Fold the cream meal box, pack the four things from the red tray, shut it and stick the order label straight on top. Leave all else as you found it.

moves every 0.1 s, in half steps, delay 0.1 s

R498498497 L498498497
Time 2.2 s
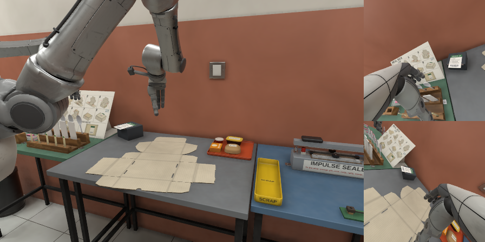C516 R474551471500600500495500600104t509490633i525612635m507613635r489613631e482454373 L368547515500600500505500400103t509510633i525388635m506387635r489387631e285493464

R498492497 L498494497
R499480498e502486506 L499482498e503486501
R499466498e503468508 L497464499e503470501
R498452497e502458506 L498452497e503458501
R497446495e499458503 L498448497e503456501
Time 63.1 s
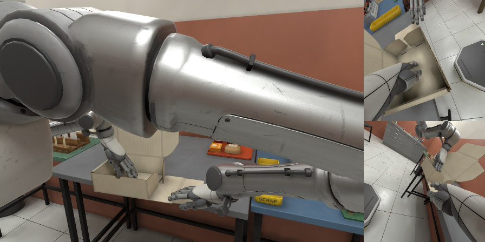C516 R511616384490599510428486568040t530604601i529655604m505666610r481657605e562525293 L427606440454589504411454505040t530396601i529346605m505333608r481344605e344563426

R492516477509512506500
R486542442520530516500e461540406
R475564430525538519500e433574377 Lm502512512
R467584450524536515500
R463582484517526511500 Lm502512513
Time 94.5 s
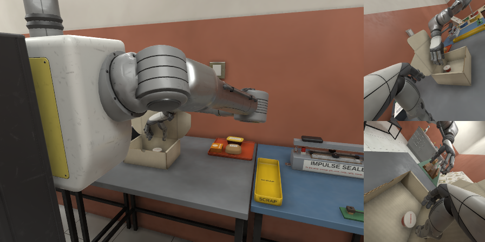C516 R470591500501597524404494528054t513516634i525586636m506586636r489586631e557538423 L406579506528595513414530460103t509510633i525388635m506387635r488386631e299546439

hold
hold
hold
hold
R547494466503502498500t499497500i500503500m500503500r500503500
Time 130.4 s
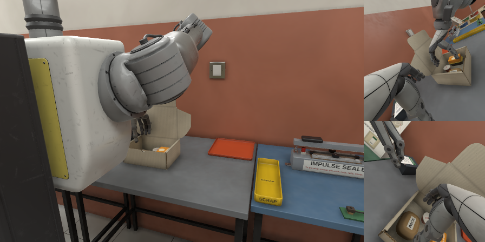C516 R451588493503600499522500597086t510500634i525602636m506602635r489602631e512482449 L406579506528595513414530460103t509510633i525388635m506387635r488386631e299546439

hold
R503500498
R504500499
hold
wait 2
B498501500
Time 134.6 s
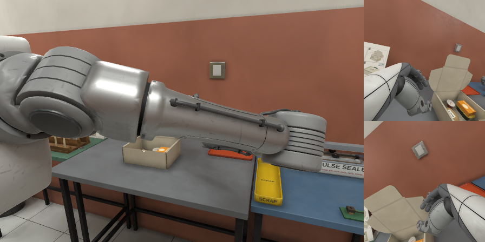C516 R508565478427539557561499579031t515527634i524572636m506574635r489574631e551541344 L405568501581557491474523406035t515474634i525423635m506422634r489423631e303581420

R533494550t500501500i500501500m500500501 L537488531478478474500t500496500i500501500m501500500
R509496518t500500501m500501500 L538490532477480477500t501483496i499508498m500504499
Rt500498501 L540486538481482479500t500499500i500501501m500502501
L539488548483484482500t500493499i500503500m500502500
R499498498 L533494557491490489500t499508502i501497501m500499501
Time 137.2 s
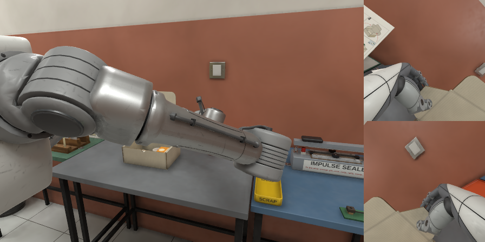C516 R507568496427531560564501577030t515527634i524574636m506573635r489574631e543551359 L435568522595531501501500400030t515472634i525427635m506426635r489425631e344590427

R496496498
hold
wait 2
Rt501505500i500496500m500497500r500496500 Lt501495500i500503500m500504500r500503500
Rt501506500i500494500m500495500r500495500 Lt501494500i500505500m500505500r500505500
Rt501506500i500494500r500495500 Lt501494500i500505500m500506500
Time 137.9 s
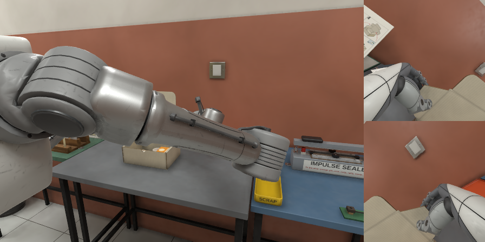C516 R507568497427531560564500577028t515528635i524573636m506573635r489573631e543551360 L436568522595531501501500400028t515471634i525427635m506427636r489426631e345590427

Rt501505500i500494500m500495500r500495500 Lt501495500i500505500m500506500r500505500
Rt501505500i500494500m500495500r500495500 Lt501496500i500505500m500506500r500505500
Rt501505500i500494500m500495500r500494500 Lt501496500i500505500m500506500r500505500
Rt501505500i500494500m500495500r500494500 Lt501496500i500505500m500506500r500505500
Rt501505500i500494500m500495500r500494500 Lt501496500i500505500m500506500r500505500
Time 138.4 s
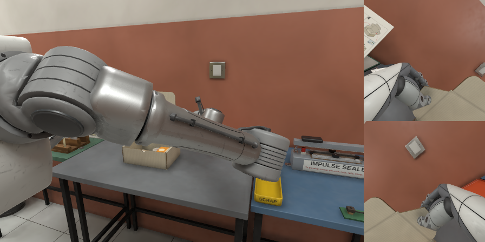C516 R507568497427531560564500577010t516537635i525563636m506564635r489565632e543551360 L436568522595531501501500400011t516463634i525436635m506437636r489434631e345590427

Rt501505500i500494500m500495500r500494500 Lt501496500i500505500m500506500r500505500
Rt500500499m500495500r500500499 Lt501496500i500506500m500505499r500505500
Ri500497499m500495500 Lt500499500i500503500m500502499r500501500
Rt501507498i500496498m500500499r500497499 Lt501494498i499502499m500502498r500502499
Rt501513497i499495498m500500499r500499500 Lt501489496i499503498m500503498r500503499
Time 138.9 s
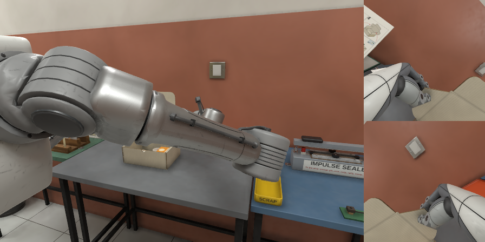C516 R507568497427531560564500577002t517539634i525556636m506558636r489562631e543551360 L435568522595531501501500400001t517460635i525443636m507442636r489439632e345590427

Rt502517495i499494497m500499498r500498499 Lt501486495i499505497m500504498r500502499
R491498489500516500500t501515495i498493497m500497498r500497499 L498500489500486500500t501488496m499505498
R479500476500540500500t501513496i498492497m500496498e467576479 L497500471500460500500t501488496i499506498m499506498r500503499e569544435
R470498465502558499500t501512496r500497499e447598485 L499500455498442501500t501488496r500503499e589550410
R461498466503564501500t501512496r500496498e418612507 L506500451500436500500t501488496e598538409
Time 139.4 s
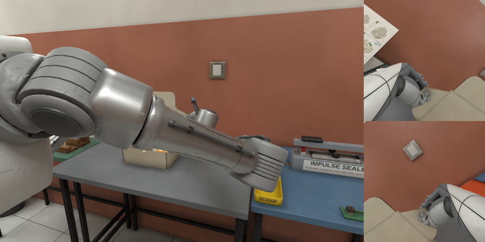C516 R506568495436532570574500568000t517543634i525556636m507559635r489562632e540558357 L435568520594531513514501401000t517458634i525443635m506442636r489439632e351595420

R452498474501560502500t501512496r500495498e398612527 L517500450499440498500t501488496i499505498e596522420
R442500481501552502500t501512496r500496498e395590544 L529500450499448498500t500489496m500506497e583510437
R436498490501542502500t501511496i498490496r500498499e407560552 L539500455501460497500t500489496e564500460
R433498501500530500500t501511496i498490496 L548500461502472499500t500490496i498507497e546494482
R442506500502518499500t501511496i498490496m500498499r500501501 L541506463503482498500t500490496e519498492
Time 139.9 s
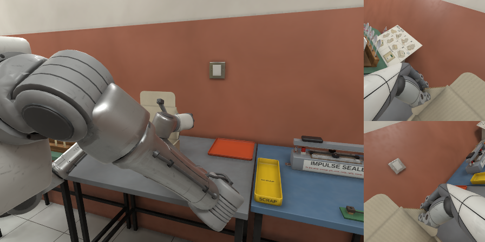C516 R496568488478531593597500523000t517543634i525558636m507558635r489558630e517582363 L439568509575532558561500420000t517457634i525442635m507443635r489442631e373601401

R454516485506508498500t501513496m500499500 L522516461505492497500t500488496i498507498m500504499e483508492
R461526471509500496500t501513496e470532472 L507526457508500497500t501487496e456514491
R471532467509496496500t501513496r500499500e467540454 L496534457509504496500t501486496e438518490
R477538469509494496500e463544445 L493538464511506495500t501487496m499509496e430516496
R482540473511492495500e464540442 L495540470511508495500t501488496i498511496e428510504
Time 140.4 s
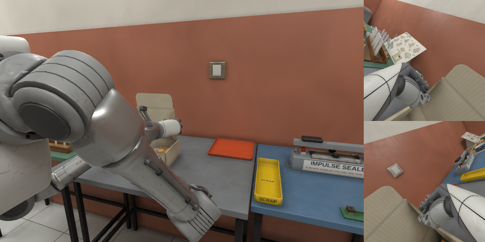C516 R487572483488525596599497513004t517541635i527562637m507560636r489559631e506591361 L442572499570525567569504427004t517459634i525438637m507439638r489442631e367603398

R485540477511492495500e465536444 L493542476511510498500t501488496e427506510
R487542480511490495500e467530447 L493542478511510498500t501488496e435504507
R489544483511490495500e467526450 L494544480511510498500t501487496e446504498
R489544483508490494500e466524453 L495544482511512498500t501488496
R491536487507492496500e474516464 L496536486506510498500t501487496
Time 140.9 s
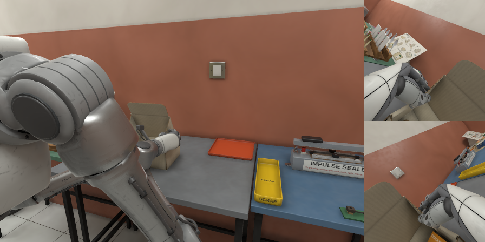C516 R485581476485514598598490516004t517541635i527562637m507560636r489559631e496601345 L439581492573515566566510425004t517460635i525438637m507439637r489442631e350605397

Re489506483 Lt501487496
Ri496484495r500499500 Lt501487496
hold
hold
R493504500e495502496 L501504497t501493498i499505498m499505498
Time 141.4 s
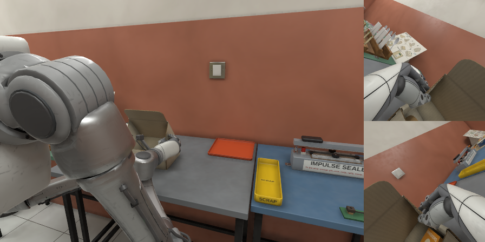C516 R485585474484511598598488518004t517541635i527562638m507560636r489558631e492603341 L438585490575512565564512424005t517460635i525438636m507439637r489442631e346606396

R493504497e487506492 L499504496t500499500i500501500m500501500
R494502494t503513496i495483494r500499500e483508489 L498502494t500501500i500499500m500499500r500499500
R493500493e486506490 L496500493t500501500
R494500494e493504493 L494498494i499500499m500499499r500498500
Re499500498 L492498491t500501500i499500500m500498500r500498500
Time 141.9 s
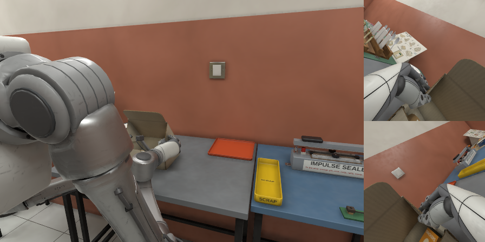C516 R485585472483511598598488518004t517541635i526562638m507560636r489557631e488605338 L437586489576512564563512423008t516462635i525436637m507438638r489441631e345606395

Rt504512496m499496498r500499500 L486496468t499505500i499496500m500495500r500495500
Rt504512496 L477490443501502502500t499507500i500494499m500492499r500491500
Rt504512496 L470474436502506513500t499509499i500489498m499490498r500490500
Rt504512496i497485494 L467454443503512529500t498510499m499490498r500489501e449496495
Rt504512496r500499500 L468434459504518543500t498511499i500492499m500491499r500488501e441484537
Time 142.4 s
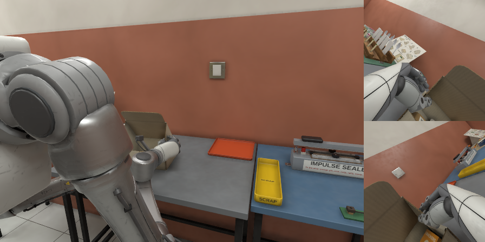C516 R484585472483512598597488519001t517542635i525560637m506558635r489556631e488605338 L432582478577518561559517421026t515470634i525426635m507428636r489430631e339607388

Rt504512496 L470420469504522553500t498511500i500493500m500491500r500488500e444472575
Rt504512496 L477416472504524557500t498511500i500491500m500490500r500488500e457460601
Rt504512496m500499499 L485420474505524559500t498510500i500491500m500491500r500490500e474450616
Rt504512496r500499500 L504430478505524562500t499506500i500494500m500494500e505440626
Rt504512496 L526440485505526562500t500502500e538432633
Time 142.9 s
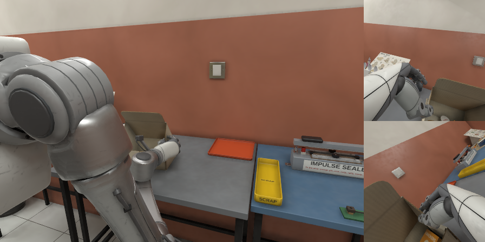C516 R484585472483512598598488519001t517542634i526560637m506558635r489555631e488605338 L426563469570554547526542413057t513486634i525413635m507413635r489412631e326599408

Rt504512496 L549448491505526562500e569426632
Rt504512496 L564454496504524560500e591418622
Rt504512496r500499500 L572454496504524560500e602408610
Rt504512496 L573458495504524560500e605404593
Rt504512496 L575470498504522553500e599412569
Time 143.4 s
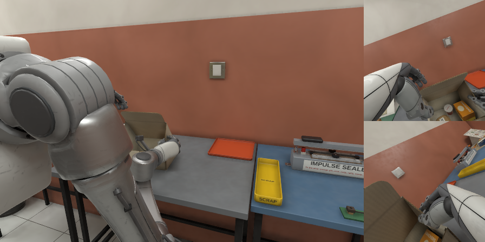C516 R484586472483512598598488519001t517542634i526560637m506558634r489554631e488605338 L440552467538585536478547414059t512487634i525412635m507412635r489411631e345578442

Rt504512496 L578488501503518544500e585428545
Rt504512496r500499500 L567520503501510526500
Rt504512496m500499500 L550544500500504507500
Rt504512496 L521550484
Rt504512496 L496544469
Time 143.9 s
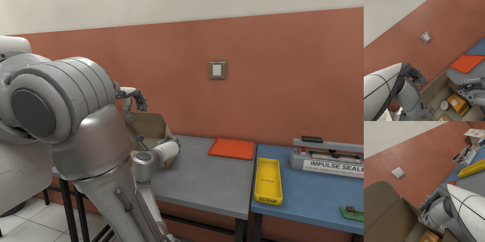C516 R484586472483512598598488519001t517541634i526560637m506558635r489552631e488605338 L457556467517592535457538419059t512487634i525412635m507411635r489411631e365564451

Rt504512496r500499500 L488544467
Rt504512496 L488548472e477528484
Rt504513496i497485494m501500500 L492554481502500499500
Rt504513496 L496560493i500503501
Rt504513496r500499500 L498562504500500500500
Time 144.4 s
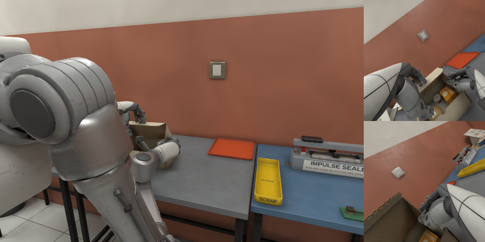C516 R484586472483512598598488519002t517541634i526559637m507558635r489552631e488605338 L455568461519591536457541419061t512487634i525411635m507409635r489411631e361572446

Rt504512496m499498499 L501558509502500499500m500503500
Rt504512496 L500538507i500500499m500505500
Rt504513496
Rt504513496 L498504501
Rt504513496 Li500499500m500499500
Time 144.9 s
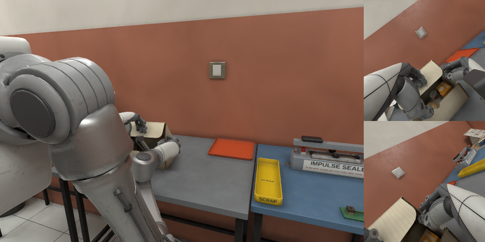C516 R484586472483512598597488519001t517540634i526559637m506557634r489551631e488605338 L455577462519591538457542420058t512487634i525412635m506413635r489410631e356576443

Rt504513496
R498498497500496500500t503509498i497490497
R498498497500494500500t501502499i499498499m500499500e499500496 Lm500499500
R496498498500492500500t500499500i500500499m500501500r500501500e493502493
R495498496500492500500i501500500e493502493
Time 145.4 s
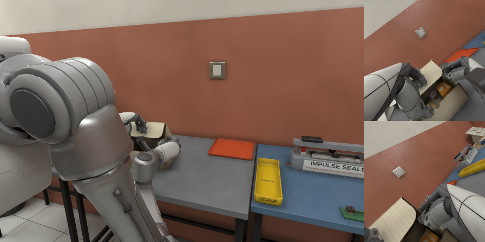C516 R484586472480512597597488521003t517539635i525560637m506557634r489551631e488605337 L456577462519591538457542420059t512487634i525411635m506412635r489411631e356576443

R495498496499492498500t500499500i500500499m500501500r500502500e493504493
R495498496499492498500i500500499m500501500e494504494 Lm500499501
R492498488500492500500t499496500i499502499m500504500r500504500e486506486
R489494462t499493499i500508499m500509500r500508500e476508463 Lm500498501
R489490440498496497500t499491500i499511499m500513500r500512500e495502446
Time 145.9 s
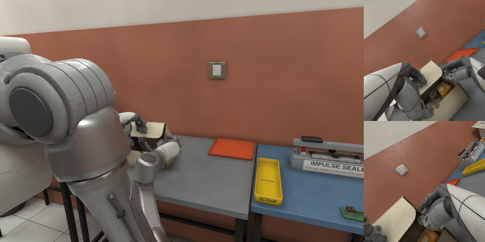C516 R483585470473512596595488528011t516536635i526565637m506562635r489555631e485606334 L456577462519591538457542420059t512487634i525411635m506412635r489411631e356577443

R498482443493486486500t499491500i498511498m500511501r500516500e555484449
R513474462488472474500t499495500i499505499e618458465
R527468482485460467500t500498500i499500500r500509500e670424488 Lm500498500
R534464497482454459500i500498501e695386508
R535462503481454457500e692354521
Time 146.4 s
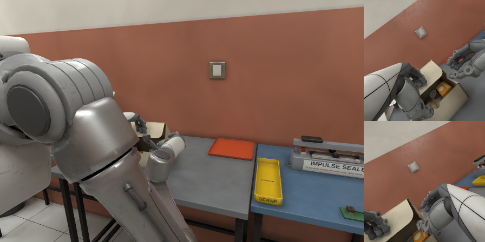C516 R485580459456528585582473551031t515527634i524575635m506574636r489573631e506598323 L455577462519591537457542420059t512487634i525411635m507412635r489411631e356576443

R533460502480454458500
R531460503478454457500
R531460503478454457500
R529460507478454457500e588292552 Lm500497500
R525464512480454458500e559294567 Lm500497501
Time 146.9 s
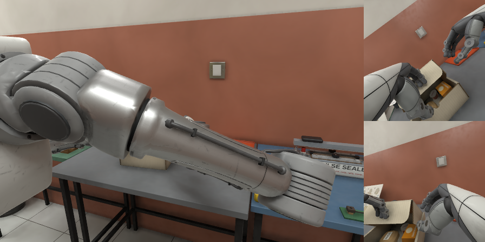C516 R492572459444562554538461584031t515527634i524574636m506574636r489575631e547553331 L456577462519591538457542420059t512487634i525411635m507411635r489411631e356577443

R515474523482458462500
R508480533483462463500
R498488544484464465500
R489494555484464465500
R482500563483464463500
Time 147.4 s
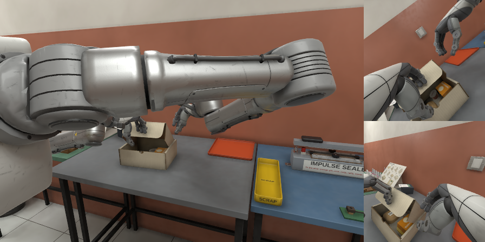C516 R495569467454586522491470595031t515527634i524573636m506574636r489575631e554509353 L456577462519591538457542420060t512487634i525411635m507411635r489411631e356577443

R478502572482460459500
R475502579481456457500 Lm500498500
R474504580480454456500
R473506578480454456500
R470506578482454454500e378510624
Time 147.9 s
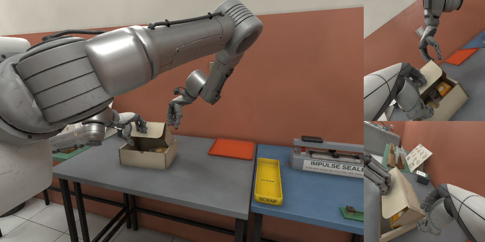C516 R490572486487599494447498585031t515527634i524573636m506574636r489575631e532484390 L456578462519591537457542420060t512487634i525411635m507411635r489411631e356577443

R462510573483458456500e384548608
R449524560485468467500e396574589
R434536549490478478500e407582569
R428544533e426564547 Lm499499501
R433540518501498497500e446548531
